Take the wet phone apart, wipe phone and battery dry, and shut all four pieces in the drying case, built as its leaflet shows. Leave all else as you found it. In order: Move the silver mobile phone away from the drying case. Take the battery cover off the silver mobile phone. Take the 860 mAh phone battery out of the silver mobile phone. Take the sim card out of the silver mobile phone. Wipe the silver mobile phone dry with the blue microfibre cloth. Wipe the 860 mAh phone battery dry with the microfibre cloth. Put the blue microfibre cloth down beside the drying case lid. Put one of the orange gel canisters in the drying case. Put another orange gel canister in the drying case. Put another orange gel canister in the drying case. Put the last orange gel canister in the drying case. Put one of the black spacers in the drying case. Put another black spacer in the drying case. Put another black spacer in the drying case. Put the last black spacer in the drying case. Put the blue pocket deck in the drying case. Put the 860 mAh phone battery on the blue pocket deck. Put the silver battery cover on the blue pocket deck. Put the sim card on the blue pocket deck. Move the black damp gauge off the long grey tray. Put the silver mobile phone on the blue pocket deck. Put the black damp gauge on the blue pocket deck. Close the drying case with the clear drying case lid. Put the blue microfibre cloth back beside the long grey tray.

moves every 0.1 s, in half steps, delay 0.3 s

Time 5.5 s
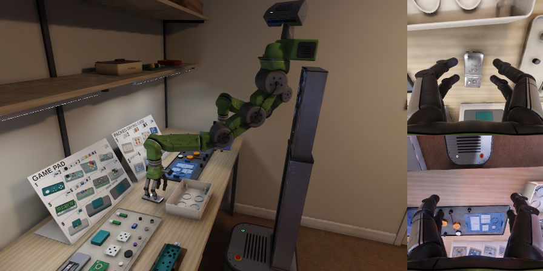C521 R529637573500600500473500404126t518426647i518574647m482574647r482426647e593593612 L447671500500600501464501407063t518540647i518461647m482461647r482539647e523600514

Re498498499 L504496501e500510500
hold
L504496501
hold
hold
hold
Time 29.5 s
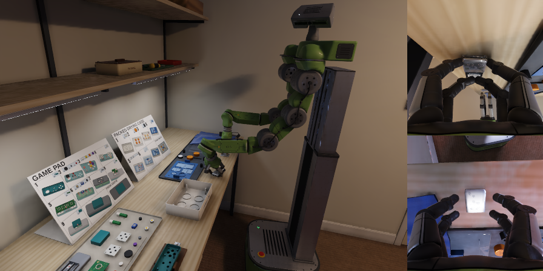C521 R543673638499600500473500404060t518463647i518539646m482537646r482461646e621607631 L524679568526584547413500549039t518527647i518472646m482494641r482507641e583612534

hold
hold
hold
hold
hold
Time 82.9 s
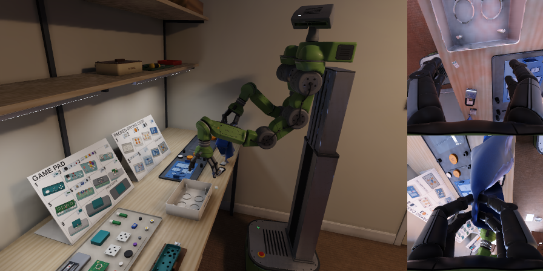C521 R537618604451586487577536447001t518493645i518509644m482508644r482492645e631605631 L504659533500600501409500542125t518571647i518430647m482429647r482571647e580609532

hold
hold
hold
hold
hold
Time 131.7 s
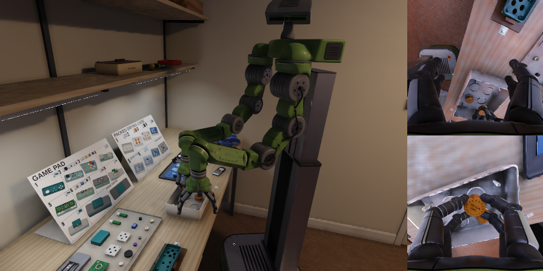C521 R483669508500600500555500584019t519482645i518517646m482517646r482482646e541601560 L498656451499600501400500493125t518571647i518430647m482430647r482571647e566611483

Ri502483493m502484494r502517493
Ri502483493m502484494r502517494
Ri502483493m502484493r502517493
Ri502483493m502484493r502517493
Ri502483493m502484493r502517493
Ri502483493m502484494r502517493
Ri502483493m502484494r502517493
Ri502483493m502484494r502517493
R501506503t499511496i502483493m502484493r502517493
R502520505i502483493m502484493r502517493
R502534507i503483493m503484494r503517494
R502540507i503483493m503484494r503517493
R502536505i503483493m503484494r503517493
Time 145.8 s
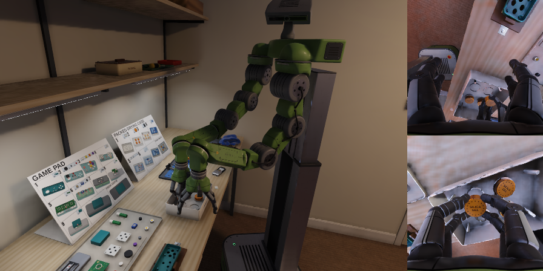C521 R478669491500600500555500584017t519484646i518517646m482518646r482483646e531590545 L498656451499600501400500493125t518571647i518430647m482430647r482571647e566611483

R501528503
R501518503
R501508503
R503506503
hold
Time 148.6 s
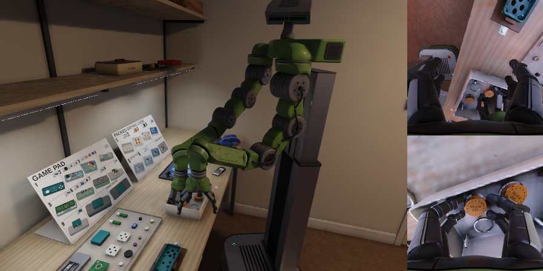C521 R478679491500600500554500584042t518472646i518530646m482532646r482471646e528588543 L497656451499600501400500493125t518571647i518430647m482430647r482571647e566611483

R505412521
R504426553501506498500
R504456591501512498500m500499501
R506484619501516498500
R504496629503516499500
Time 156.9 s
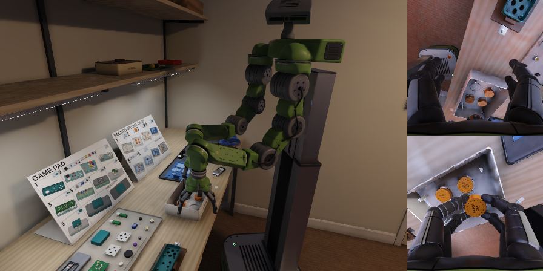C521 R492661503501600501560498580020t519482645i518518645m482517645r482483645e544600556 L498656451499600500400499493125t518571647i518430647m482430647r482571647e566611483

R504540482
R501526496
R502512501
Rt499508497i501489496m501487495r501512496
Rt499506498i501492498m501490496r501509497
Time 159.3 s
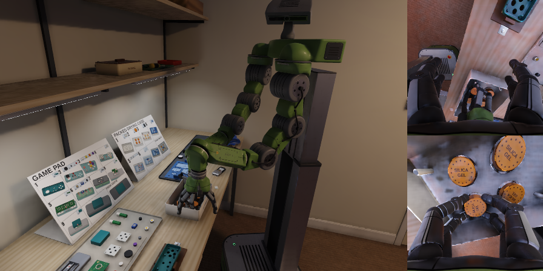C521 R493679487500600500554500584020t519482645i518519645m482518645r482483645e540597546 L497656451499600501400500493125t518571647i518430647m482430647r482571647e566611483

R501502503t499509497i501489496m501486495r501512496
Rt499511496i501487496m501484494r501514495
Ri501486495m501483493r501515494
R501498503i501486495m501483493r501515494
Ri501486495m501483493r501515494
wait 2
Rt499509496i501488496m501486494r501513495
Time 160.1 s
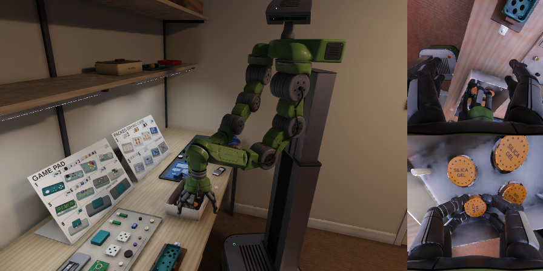C521 R493679487500600500554500584020t519482645i518519645m482517645r482483645e540597546 L498656451499600501400500493125t518571647i518430647m482430647r482571647e566611483

Rt500504498i500495498m500494498r500505498
Rt500499500i500501500m500501500r500499500
Rt500499500m500501500
Rt500498500i500502500m500502500r500499500
Rt500498500i500502500m500502500r500498500
Rt500495500i500505500m500505500r500495500
Rt500493501i500507501m500508501r500492501
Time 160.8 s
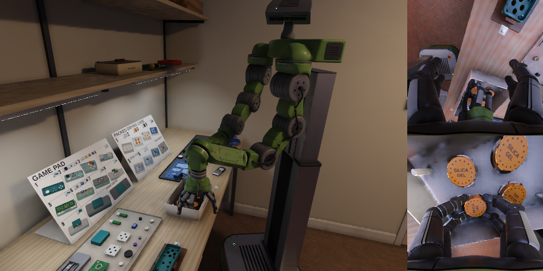C521 R493679487500600500554500584024t519480646i518520646m482519646r482481645e540597546 L498656451499600501400500493125t518571647i518430647m482430647r482571647e566611483

Rm500508501r500490501
Rm500505501r500494501
Ri500501500r500498500
R502476501
R503450503r500501500
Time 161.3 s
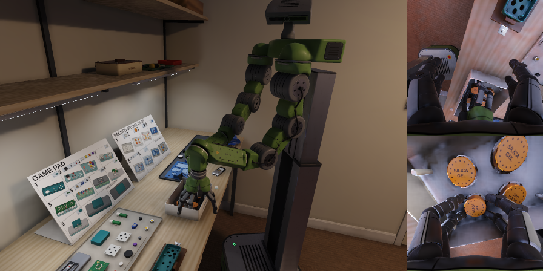C521 R493679487500600500554500584039t519473646i518528647m482528646r482472646e540597546 L497656451499600501400500493125t518571647i518430647m482430647r482571647e566611483

R500428517500502500500t499499500
R496422535500506500500
R490442562500526500500
R485474590501548498500
R481496612501560498500
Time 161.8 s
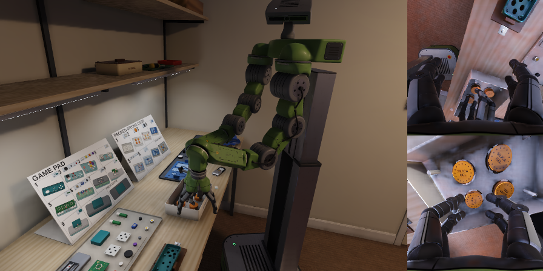C521 R493666490499600500556501583039t518472646i518528646m482528647r482472646e542598550 L498656451499600501400500493125t518571647i518430647m482430647r482571647e566611483

R479500624503562499500
R479502629503562499500
R479502629503564499500
R479504629503562499500
R477502628503562499500
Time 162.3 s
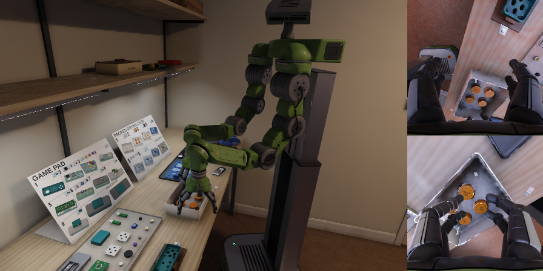C521 R487663518500600499589501546040t518472647i518528646m482528647r482472646e547606567 L497656451500600501400500493125t518571647i518430647m482430647r482571647e566611483

R477504630503562499500
R477502628502562501500
R479502629502562501500
R479502629503562499500
R479504630503562499500
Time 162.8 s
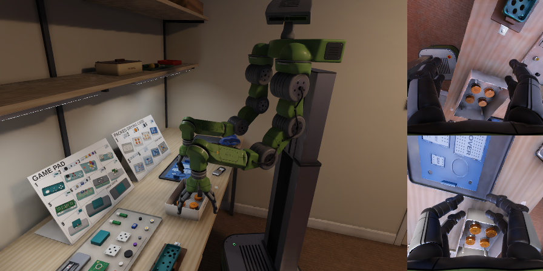C521 R481664550500600499600500492040t518472647i518528646m482528647r482472646e552610581 L498656451499600501400499493125t518571647i518430647m482430647r482571647e566611483

R479504630502562501500
R479502629502562501500
R477502628503562499500
R477502628503562499500
R479502630502562501500
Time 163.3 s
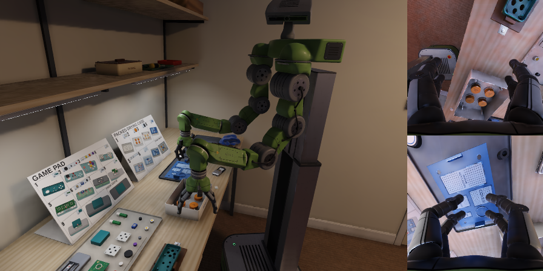C521 R475664583500600499581500441040t518472647i518528646m482528647r482472646e552611589 L498656451499600501400499493125t518571647i518430647m482430647r482571647e566611483

R479502629502562501500
R479500629503562499500
R478500626503562499500
R479502624504560501500
R482504608504552501500
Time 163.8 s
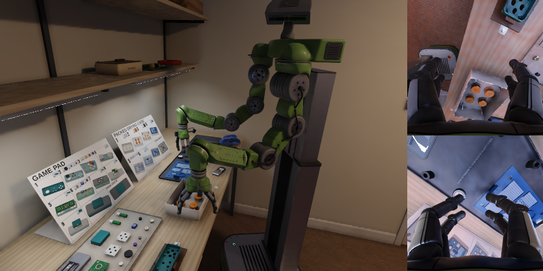C521 R469665617501600499537499407040t518472647i518528646m482528647r482472646e543609599 L498656451499600501400499493125t518571647i518430647m482430647r482571647e566611483

R489508583502542501500
R494514551502526501500
R499518521
R501514503
hold
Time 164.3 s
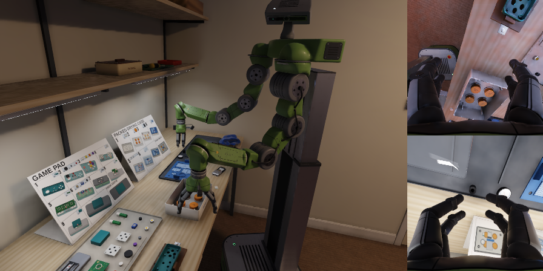C521 R464667641501600499496499400040t518472647i518528646m482528647r482472646e534605610 L497656451499600501400499493125t518571647i518430647m482430647r482571647e566611483

hold
R502498501
hold
hold
hold
hold
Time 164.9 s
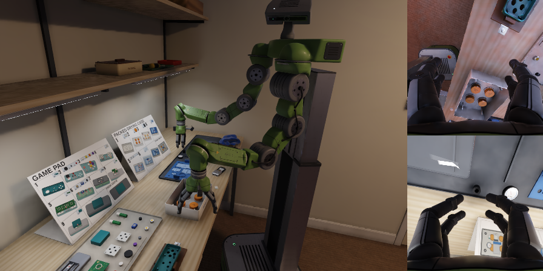C521 R464669642501600500495500400040t518472647i518528646m482528647r482472646e534605610 L497656451499600501400500493125t518571647i518430647m482430647r482571647e566611483

hold
hold
R503498497
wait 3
R504516495t500504500i500496500m500496500r500504500
R507532492499502502500t500505500i500495500m500495500
R507536492m500495500r500504500
R505528498t500504500i500495500m500495500r500504500
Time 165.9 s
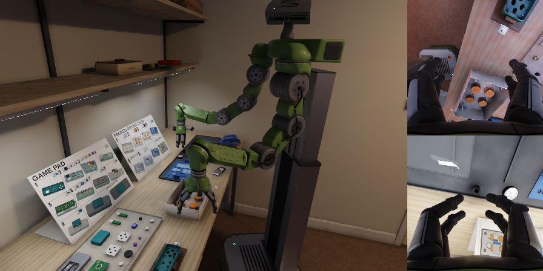C521 R464669642500600500495500400040t518472647i518528646m482528647r482472646e535606610 L497656451499600501400500493125t518571647i518430647m482430647r482571647e566611483

R503520499t500502500i500498500m500498500r500502500
R503512499t500506499i500491498m500491498r500508498
R503506499t500501500i500499500m500499500r500501500
Rt500505498i500492498m500492498r500507498
Rt500499501i500503501m500502501r500498501
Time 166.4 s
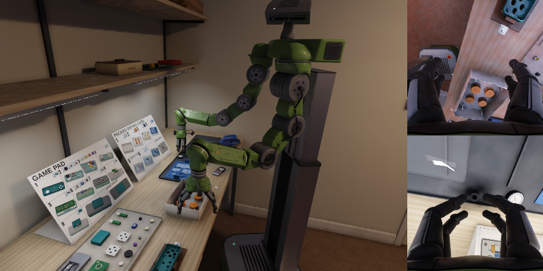C521 R465677640500600500494500400027t518479646i518521646m482522647r482478646e535607609 L497656451499600501400500493125t518571647i518430647m482430647r482571647e566611483

hold
Rt500500501i500500501m500500501r500499501
Rt500505500i500496501m500496501r500503501
Ri500496500m500495500
Rt500505500i500495500m500495500r500504500
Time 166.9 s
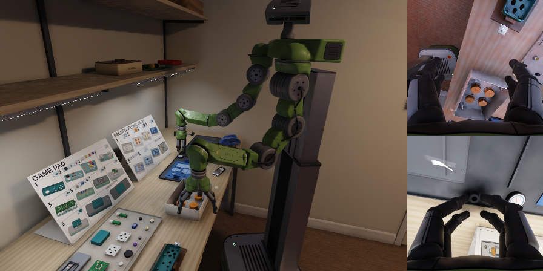C521 R465678640500600500494500400023t518480647i518519646m482519646r482480646e536607609 L497656451499600501400500493125t518571647i518430647m482430647r482571647e566611483

Rt500504500i500495500m500496500r500505500
Rt500501499i500498499m500498499r500502499
Rt500505498i500492497m500493497r500507498
Rt500509496i500486494m500488495r500512495
Rt500512495i500483493m500486494r500514494
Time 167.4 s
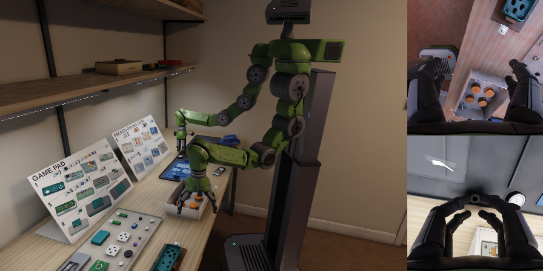C521 R465678640500600500494500400014t518486647i518515647m482513647r482485647e536607609 L497656451499600501400500493125t518571647i518430647m482430647r482571647e566611483

Ri500484493
Rt500512495i500483493m500491496r500509496
hold
hold
R507476481500498500500
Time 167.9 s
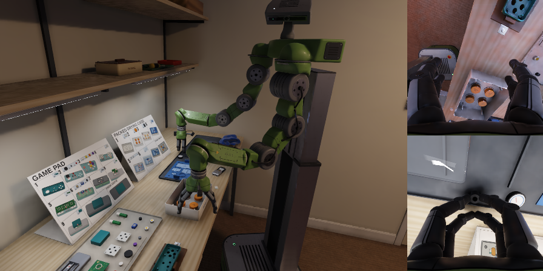C521 R465678640500600500494500400012t518486646i518514646m482505643r482493643e536607609 L497656451499600501400500493125t518571647i518430647m482430647r482571647e566611483

R513458458500494500500
R521462423500490500500
R530476394500486500500
R535484379501484498500
R536486377501484498500
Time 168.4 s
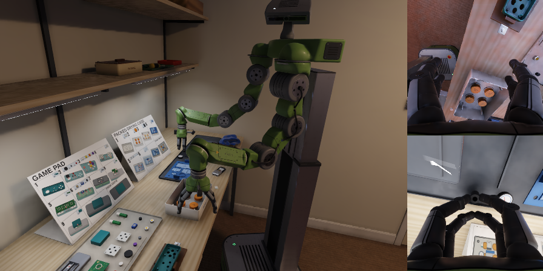C521 R467672632499600500498500400011t518487646i518514646m482505643r482493643e540609605 L497656451500600500400500493125t518571647i518430647m482430647r482571647e566611483

R534486376498484499500
R534486376498484499500
R535488379498484499500
R536488377498484499500
R536486377498484499500
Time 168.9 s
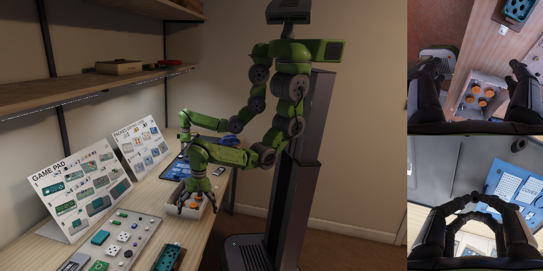C521 R476668600500600501512501401011t518487646i518514646m482505643r482493643e553614593 L498656451500600501400500493125t518571647i518430647m482430647r482571647e566611483

R533486378498486499500
R533486378498486499500
R533486378498484499500
R535486379498484499500
R535486379498484499500
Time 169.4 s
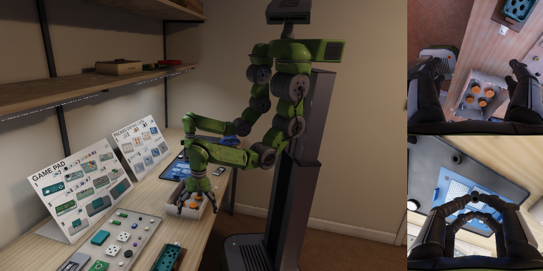C521 R485665568499600501526501403011t518487646i518514646m482505643r482493643e559615587 L498656451500600501400500493125t518571647i518430647m482430647r482571647e566611483

R536486377496484499500
R534484376498484499500
R535486379498484499500
R535486381498486499500
R530492394498486499500
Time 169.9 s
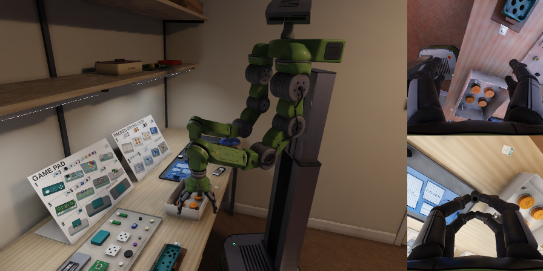C521 R493661536500600501539501408011t518487646i518514646m482505643r482493643e556613578 L498656451499600501400500493125t518571647i518430647m482430647r482571647e566611483

R525498413498488499500
R516510449
R509516480
hold
R501502503
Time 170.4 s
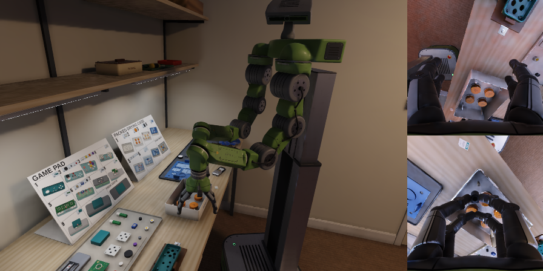C521 R500661512500600501549501413011t518487646i518514646m482505643r482493643e552610566 L498656451499600501400500493125t518571647i518430647m482430647r482571647e566611483

hold
hold
hold
hold
hold
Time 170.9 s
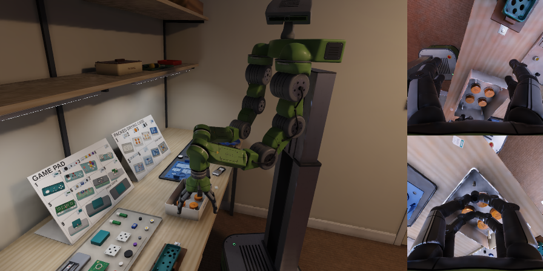C521 R500662511500600500549500413011t518487646i518514646m482505643r482493643e553611567 L498656451499600501400499493125t518571647i518430647m482430647r482571647e566611483

R501500504
hold
hold
hold
hold
hold
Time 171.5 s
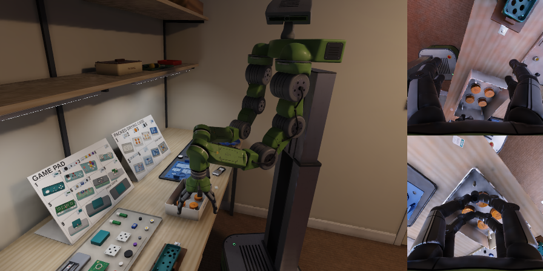C521 R500662511500600500549500413011t518487646i518514646m482505643r482493643e553611567 L498656451499600501400500493125t518571647i518430647m482430647r482571647e566611483

hold
R510510508
R517522512500498500500
R519530511
R514526507
R507520505
R503512503
R501508503
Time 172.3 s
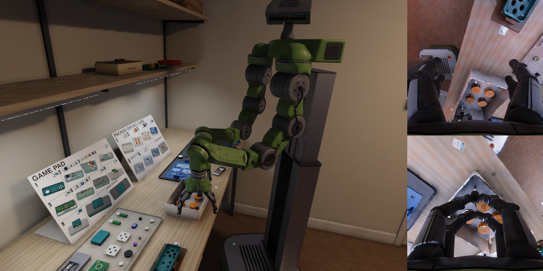C521 R503667513500600501549500413011t518487646i518514646m482505643r482493643e555613569 L498656451499600501400499493125t518571647i518430647m482430647r482571647e566611483

hold
R501500503
hold
hold
Rt500506498i500491497m500496498r500504498
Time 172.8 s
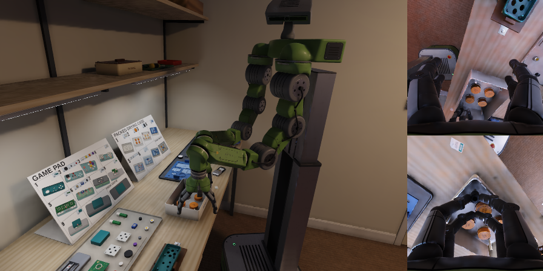C521 R503670513500600500549500413011t518487646i518514646m482505643r482493643e555613569 L498656451499600501400499493125t518571647i518430647m482430647r482571647e566611483

Rt500501500i500499500m500499500r500501500
Rt500499500i500501500m500501500r500499500
Rt500498500i500502500m500502500r500498500
Rm500502500r500498500
Rt500497500i500502500m500503500r500497500
Ri500503500
Ri500502500m500507501r500495501
Rm500508502r500494502
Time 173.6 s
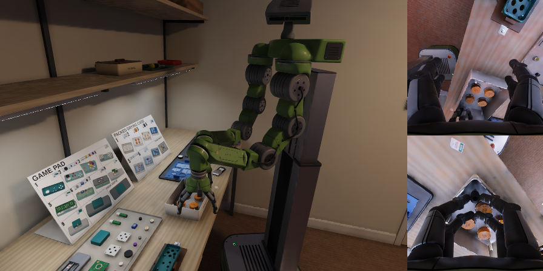C521 R503670513500600500549500413017t518484647i518516647m482507644r482491644e555613569 L498656451499600501400500493125t518571647i518430647m482430647r482571647e566611483

hold
hold
hold
R502470501
R502444501
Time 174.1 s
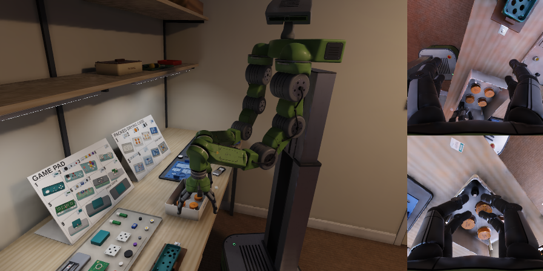C521 R503670513500600500549500413020t518482647i518518647m482515646r482484646e555613569 L498656451499600501400500493125t518571647i518430647m482430647r482571647e566611483

R501442503m500501500r500499500
R503458503m500502501
R501478503500500500500r500498501
Rm500502501
hold
